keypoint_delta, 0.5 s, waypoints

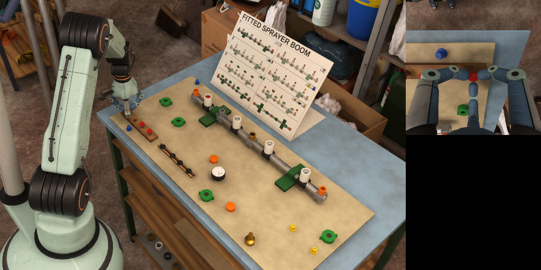R -265 1069 1179, 0 100 0, -17 0 99, 18, tips 0 -17 132, 15 8 133, -15 9 132. Base. Camera 1104, 0 71 70, 100 0 0

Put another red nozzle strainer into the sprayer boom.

R500500500497499518503499482t500502499i495497498m505497498
